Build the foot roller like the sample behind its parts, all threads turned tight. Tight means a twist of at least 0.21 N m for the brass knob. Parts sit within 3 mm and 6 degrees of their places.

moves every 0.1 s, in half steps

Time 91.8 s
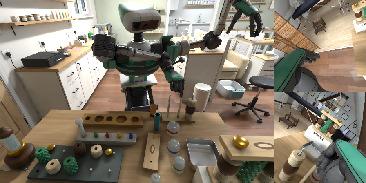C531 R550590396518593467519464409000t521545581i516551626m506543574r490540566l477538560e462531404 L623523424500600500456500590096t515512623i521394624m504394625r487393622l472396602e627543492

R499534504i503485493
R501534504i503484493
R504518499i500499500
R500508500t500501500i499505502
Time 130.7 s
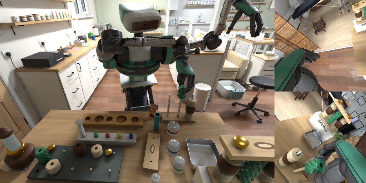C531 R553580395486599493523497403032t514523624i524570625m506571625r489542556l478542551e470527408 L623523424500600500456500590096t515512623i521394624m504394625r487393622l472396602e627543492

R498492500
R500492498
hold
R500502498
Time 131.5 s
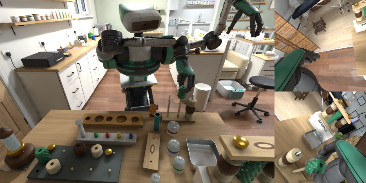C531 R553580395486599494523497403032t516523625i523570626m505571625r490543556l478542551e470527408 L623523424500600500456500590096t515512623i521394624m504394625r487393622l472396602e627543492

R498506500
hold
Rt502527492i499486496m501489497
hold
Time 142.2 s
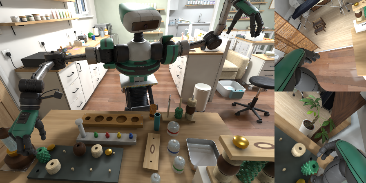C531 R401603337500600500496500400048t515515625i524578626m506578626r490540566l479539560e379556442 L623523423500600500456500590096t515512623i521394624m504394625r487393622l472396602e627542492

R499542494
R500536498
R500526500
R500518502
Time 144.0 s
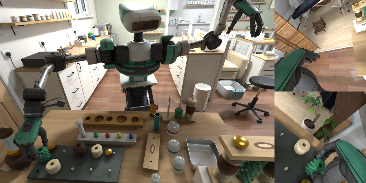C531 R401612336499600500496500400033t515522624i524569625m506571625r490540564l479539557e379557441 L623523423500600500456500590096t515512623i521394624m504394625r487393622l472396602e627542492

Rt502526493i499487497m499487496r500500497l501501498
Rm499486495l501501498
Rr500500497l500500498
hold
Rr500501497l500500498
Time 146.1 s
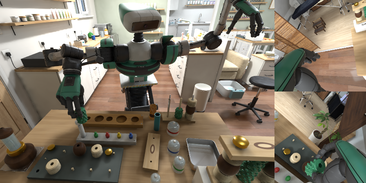C531 R444578355500600500507500400033t515522624i524569626m506570625r490543556l478542551e382550436 L623523423500600500456500590096t515512623i521394624m504394625r487393622l472396602e627542492

R605486547500492500500
R603486547500492500500
R603484547502492500500e534474453
R603486547502490498500e542472452
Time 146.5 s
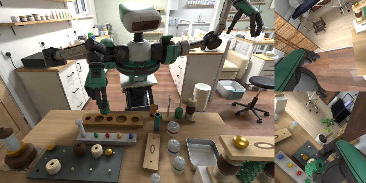C531 R465575365500600500513500401033t515522624i524569626m506570625r490543556l478542551e388547427 L623523423500600500456500590096t515512623i521394624m504394625r487393622l472396602e627542492

R603484549500492498500e550472449
R603486549500492500500e558474448
R605484547500492500500e566470447
R605488549502492500500e572474448
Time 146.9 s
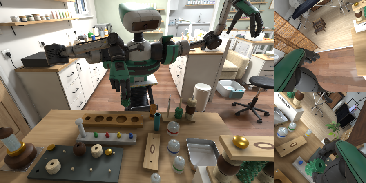C531 R483573373500600500518500402033t515522624i524569626m506570625r490543556l478542551e400541416 L623523423500600500456500590096t515512623i521394624m504394625r487393622l472396602e627543492

R605484549500492498500e579470454
R603486549500492498500e585470459
R603484549500492498500e588470464
R603488549502492500500e595472470
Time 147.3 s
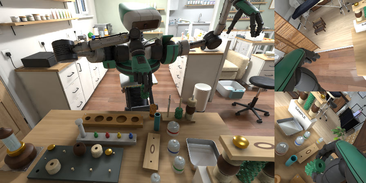C531 R507569384500600500524500403033t515522624i524569626m506570625r490543556l478542551e417534407 L623523423500600500456500590096t515512623i521394624m504394625r487393622l472396602e627542492

R601488547500492500500e596472478
R601486547500492500500
R597486548500492498500
R588490543500492498500
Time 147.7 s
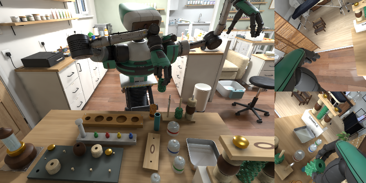C531 R528567393499600500529500404033t515522624i524569626m506570625r490543556l478542551e438529403 L623523423500600500456500590096t515512623i521394624m504394625r487393622l472396602e627542492

R575494537500492498500
R558510529
R539526519t501526492i498487496m500487496r499500500e536500501
R521532509
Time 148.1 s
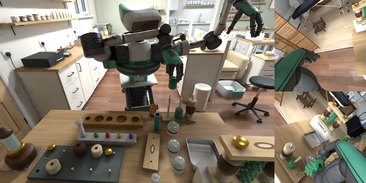C531 R541569399500600500532500405033t515522624i524569625m506570625r490543556l478542551e450528403 L623523423500600500456500590096t515512623i521394624m504394625r487393622l472396602e627543492

R506526503
R500516502
hold
hold
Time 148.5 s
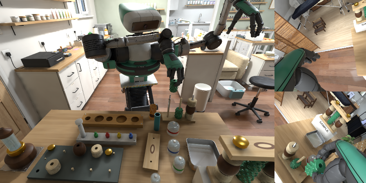C531 R542573399500600500532500405032t514522624i524569625m506571626r490543556l478542551e451530403 L623523423500600500456500590096t515512623i521394624m504394625r487393622l472396602e627543492

hold
hold
hold
R498498498
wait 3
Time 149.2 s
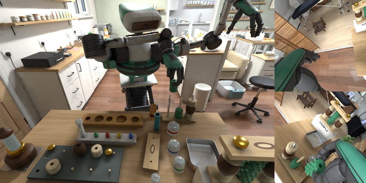C531 R542572399500600500532500405032t514522624i524569625m506571626r490543556l478542551e451530403 L623523423500600500456500590096t515512623i521394624m504394625r487393622l472396602e627543492

R519500489
R537500477
R547502470502498502500
R543504472
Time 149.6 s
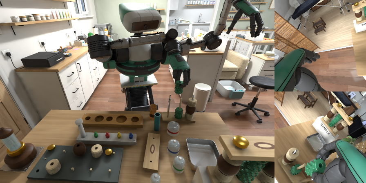C531 R549573394499600501533501406032t514522624i524569625m506571626r490543556l478542551e456530403 L623523423500600500456500590096t515512623i521394624m504394625r487393622l472396602e627543492

R528514482502500500500
R513524492t503526492
R504526498
R500520500
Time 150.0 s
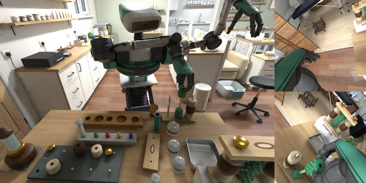C531 R552577392500600502533502405032t514522624i524569625m506571626r490543556l478542551e460533403 L623523423500600500456500590096t515512623i521394624m504394625r487393622l472396602e627543492

R500514502
R500510502
R500508502
R500506500
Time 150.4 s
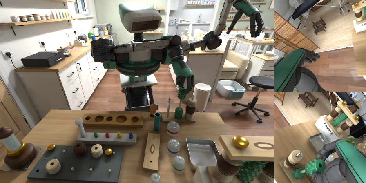C531 R552580393500600502533502406032t514522624i524569625m506571626r490543556l478542551e460534402 L623523423500600500456500590096t515512623i521394624m504394625r487393622l472396602e627543492

R498506500
R498506500
R500504500
hold
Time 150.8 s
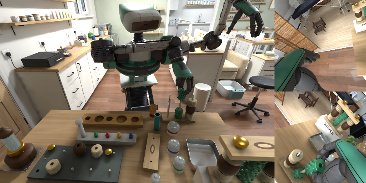C531 R552581393500600502533502405032t515522624i524569625m506571626r490543556l478542551e459535402 L623523423500600500456500590096t515512623i521394624m504394625r487393622l472396602e627543492

hold
hold
R498520500e500500500
R498542502t504525493
R500554502
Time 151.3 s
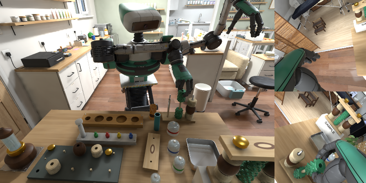C531 R552585393500600502533502405032t515522624i524569625m506571626r490543556l478542551e459535402 L623523423500600500456500590096t515512623i521394624m504394625r487393622l472396602e627543492

R500552502
R500544502
R500536502
R500528502
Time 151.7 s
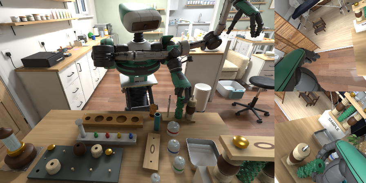C531 R552594393500600502532502405032t516522624i524569625m506570626r490543556l478542551e460540401 L623523423500600500456500590096t515512623i521394624m504394625r487393622l472396602e627543492

R500520502
R500510502t501526492
hold
hold
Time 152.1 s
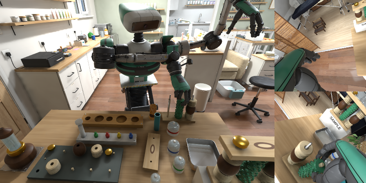C531 R552597393500600502533502405032t516522624i524569625m506570626r490543556l478542551e460541401 L623523423500600500456500590096t515512623i521394624m504394625r487393622l472396602e627543492

R498500500t502528492i498486496m500486495
R498506500t502530490i498484495m500485494
R500510500t502531490m499484494
R500514500
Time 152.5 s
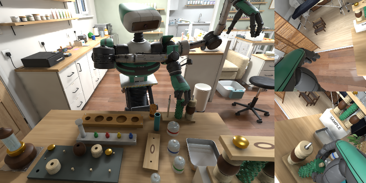C531 R552597393500600502533501405032t515522624i524568625m507570625r490543556l478542551e460541400 L623523424500600500456500590096t515512623i521394624m504394625r487393622l472396602e627542492

R500518502
R499518504
R499518506
R501518504500500502500
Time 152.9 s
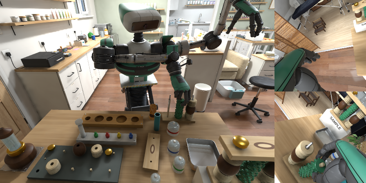C531 R552598393501600501532501405032t515522624i524568625m506570625r490543556l478542551e460542400 L623523424500600500456500590096t515512623i521394624m504394625r487393622l472396602e627543492

hold
hold
hold
R502500498500500500500
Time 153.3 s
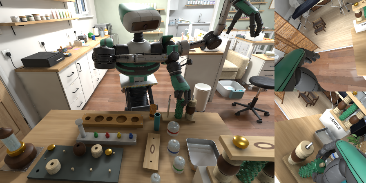C531 R552598393500600501532501405032t514522624i524568625m506570625r490543556l478542551e461542401 L623523424500600500456500590096t515512623i521394624m504394625r487393622l472396602e627543492

hold
hold
hold
hold
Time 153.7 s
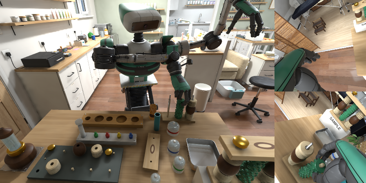C531 R552597393500600501532501405032t514522624i524568625m506570625r490543556l478542551e461542401 L623523424500600500456500590096t515512623i521394624m504394625r487393622l472396602e627543492

R500500500
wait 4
R500500500
hold
hold
Rt504528491i498487497m500486495
R498506502t501513497i499494499m500493498
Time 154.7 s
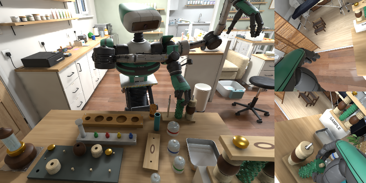C531 R552597393500600501532501405032t514522624i524568625m506570625r490543556l478542551e461541401 L623523423500600500456500590096t515512623i521394624m504394625r487393622l472396602e627543492

R499516504t500499500i500500499m499500500
R499520504502500502500i500501500m500501500
Rt500499500i500502500m500502500
Rt500498500i500502500m500501500
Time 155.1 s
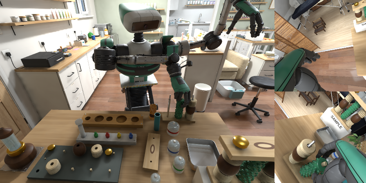C531 R552600394500600501532501405037t514520624i524571625m505573626r490543556l478542551e461543400 L623523423500600500456500590096t515512623i521394624m504394625r487393622l472396602e627543492

R498500502t500496500i500503500m500503500
Rt500494500i500506500m500506500r500498504l501498504
Rt501496500m501506499r500499503l500499503
Rt501499500m501502500r500498506l501498505
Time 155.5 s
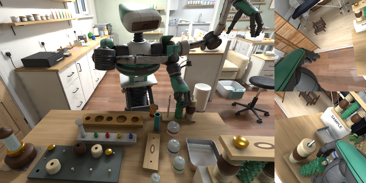C531 R552600394500600502532502405048t515515624i524577625m506579625r490541559l478540554e461543400 L623523424500600500456500590096t515512623i521394624m504394625r487393622l472396602e627543492

hold
hold
Rr500500502l500500502
R500486500r500500502
R500466500r500500502l500500502
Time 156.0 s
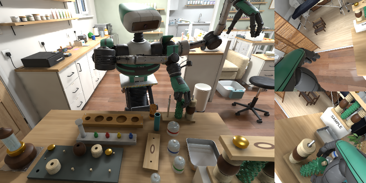C531 R552600394500600502532502405047t515516624i524577625m506578626r490540563l478539557e461543400 L623523423500600500456500590096t515512623i521394624m504394625r487393622l472396602e627543492

R494442497r500500502
R485422494r500500502l501500502
R464420485e458464501
R438434470500502498500e431472499
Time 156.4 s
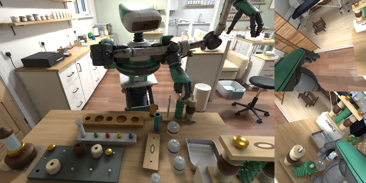C531 R549585392500600501532501405047t515516624i524577625m506578626r490540566l479539560e457537401 L623523423500600500456500590096t515512623i521394624m504394625r487393622l472396602e627543492

R416462458501504494500e409490496
R403490454503506494500
R399512453503506494500
R399518451501506494500
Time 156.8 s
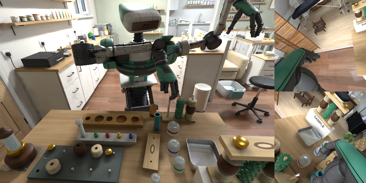C531 R530582384504600502529501404047t515516624i524577625m506578626r490540566l479539560e436538401 L623523423500600500456500590096t515512623i521394624m504394625r487393622l472396602e627543492

R401518450501506494500e393526518
R399518453501506496500e395522528
R399518453501506496500e400522535
R399518453501504496500
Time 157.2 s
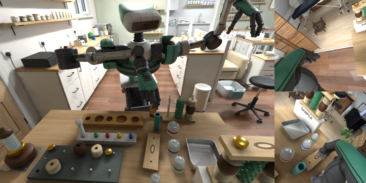C531 R510585374509600503525500403047t515516624i524577625m506578626r490540566l479539560e415543406 L623523423500600500456500590096t515512623i521394624m504394625r487393622l472396602e627542492

R399522453501504496500
R399518453501506494500
R399518453501506494500
R399518453501506494500
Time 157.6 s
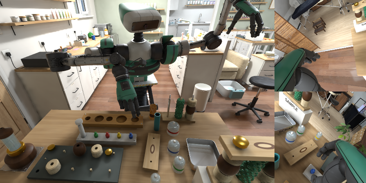C531 R490589365514599503522500402047t515516624i524577625m506578626r490540566l479539560e398549416 L623523423500600500456500590096t515512623i521394624m504394625r487393622l472396602e627542492

R399520453501506496500e441514556
R399520455501506496500
R399518453501506496500
R399518453501504494500
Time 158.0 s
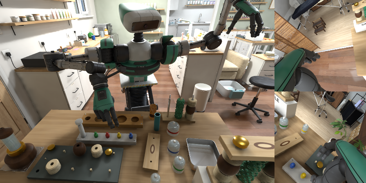C531 R469593356518598504518501402047t515516624i524577625m506578626r490540566l479539560e387552427 L623523423500600500456500590096t515512623i521394624m504394625r487393622l472396602e627542492

R399518453499504494500
R399520455499506494500
R399520455501506494500
R399520455501506494500
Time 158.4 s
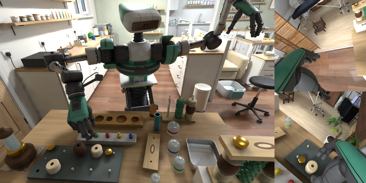C531 R449597346523597504515500401047t515516624i524577625m506578626r490540566l479539560e382555435 L623523423500600500456500590096t515512623i521394624m504394625r487393622l472396602e627542492

R399518455501506496500
R401518454501506496500
R404518456501506494500e498498502
R406518458501504494500
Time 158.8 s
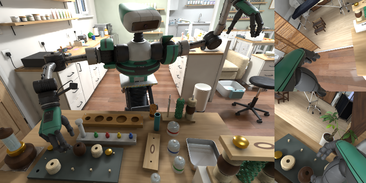C531 R429601337527596504511501401047t515516624i524577625m506578626r490540566l479539560e381556437 L623523423500600500456500590096t515512623i521394624m504394625r487393622l472396602e627542492

R414514461499504496500
R429516467499504496500
R444512473500504498500
R457508481
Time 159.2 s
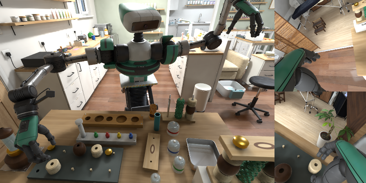C531 R413604330530595503508501400047t515516624i524577625m506578626r490540566l479539560e382557435 L623523423500600500456500590096t515512623i521394624m504394625r487393622l472396602e627542492

R476502489500502500500
hold
R498500500
hold
hold
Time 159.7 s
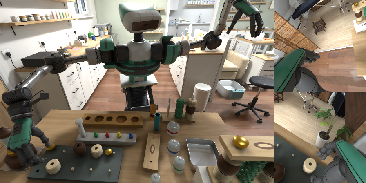C531 R410604329530595503507501400047t515516624i524577625m506578626r490540566l479539560e383557434 L623523423500600500456500590096t515512623i521394624m504394625r487393622l472396602e627542492

hold
R513512492500500498500t500499500i500502500m500501500
R524524485
R526536485
R519540488t500499500m500501500
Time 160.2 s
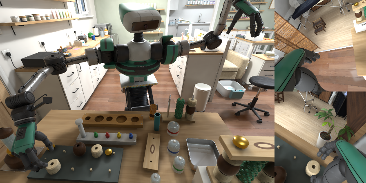C531 R413607327531595503507501400049t515515624i524579625m506579626r490540566l479539560e384558432 L623523424500600500456500590096t515512623i521394624m504394625r487393622l472396602e627542492

R511540494
R506534499
R500528502
R498520500
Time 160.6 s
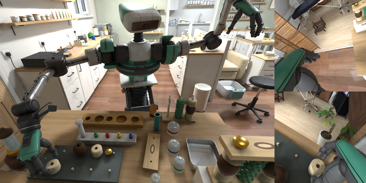C531 R415616326531595503507501400050t515515624i524579625m506579626r490540566l479539560e385560430 L623523423500600500456500590096t515512623i521394624m504394625r487393622l472396602e627542492

R500510500
hold
hold
hold
Rt500505500i500495500m500495500
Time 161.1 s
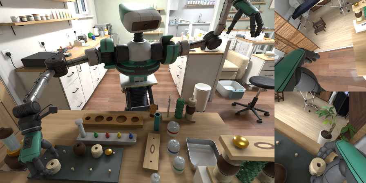C531 R415617326531595503507501400050t515515624i524579625m506579626r490540566l479539560e385561430 L623523423500600500456500590096t515512623i521394624m504394625r487393622l472396602e627542492

hold
Rt500505500i500495500m500495500
Rt500504500i499495500m500495500
Rt500499500m500494500
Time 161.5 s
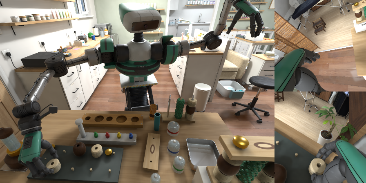C531 R415617326531595503507501400040t515519624i524573625m506573626r490540566l479539560e385561430 L623523423500600500456500590096t515512623i521394624m504394625r487393622l472396602e627542492

Rt500504500i499499500m500498499
Rt501515497i499495499m500495498r500500498l500500498
Rt502525494i499491498m500491496r500500497
R500490500t502526493i499488497m499488496l501500497
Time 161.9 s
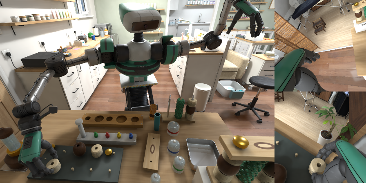C531 R415617326531595503507501400037t515521624i523573625m506573625r490540564l478539558e385561430 L623523423500600500456500590096t515512623i521394624m504394625r487393622l472396602e627542492

R500474500t502525493i499486497m499486496r500500497
R507452505r500500497l501501497
R520436514t502525493
R544438527498498500500r500500497l500500498e486478520
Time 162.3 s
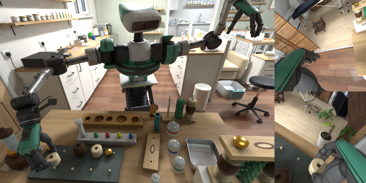C531 R418607327531595502507500400036t515521624i524572625m506572625r490540561l479540555e384559432 L623523423500600500456500590096t515512623i521394624m504394625r487393622l472396602e627542492

R568452542498492500500l500500498e486482520
R584468554500488500500r500501497l500500498e487488522
R590474557502486500500
R592476557502486498500r500501498l500501498
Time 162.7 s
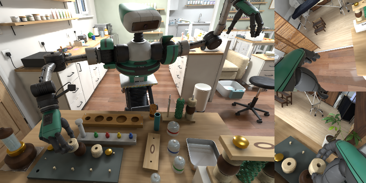C531 R435601338530595505515500401036t515521624i524572625m506572625r490541558l479540553e382556436 L623523423500600500456500590096t515512623i521394624m504394625r487393622l472396602e627543492

R592476557500488498500
R592476557500488498500
R592476557500488500500t501526493r500501499l500501499
R592476557502488500500
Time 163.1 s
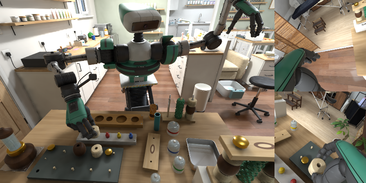C531 R452597348530595506522500403036t515521624i524572625m506572625r490541557l478541551e381555437 L623523423500600500456500590096t515512623i521394624m504394625r487393622l472396602e627542492

R592476557502488500500
R592476555500488500500e513488478
R592476557500488498500e513486478
R592474557500488498500
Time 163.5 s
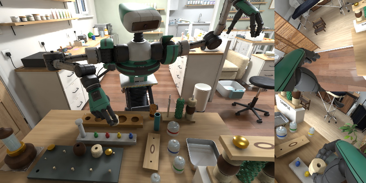C531 R473591361530595509531500405036t514521624i524572625m506572625r490542556l478542551e384553433 L623523423500600500456500590096t515512623i521394624m504394625r487393622l472396602e627542492

R592476559502488500500
R592476557500488500500
R592476557500488500500
R592476557500488498500e539480457
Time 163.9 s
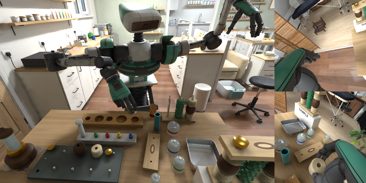C531 R491587373528595512539500408036t514521624i524572625m506572625r490542556l478542551e390551425 L623523423500600500456500590096t515512623i521394624m504394625r487393622l472396602e627542492

R592474559500488498500
R592476557500488498500
R590476555502488500500
R583478552502490500500
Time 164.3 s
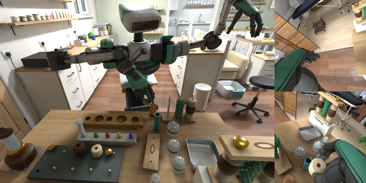C531 R510582384527595515547500412036t514521624i524572625m506572625r490542556l478542551e400547415 L623523423500600500456500590096t515512623i521394624m504394625r487393622l472396602e627542492

R575480547500490500500e554474465
R562484540500492498500
R553486534500494498500
R540488527500496500500
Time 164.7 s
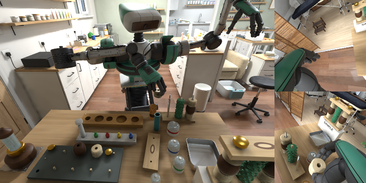C531 R522579392527595516551500414036t514521624i524572625m506572625r490542556l478542551e411543408 L623523423500600500456500590096t515512623i521394624m504394625r487393622l472396602e627542492

R531490520500496500500
R520494512
hold
R500498502
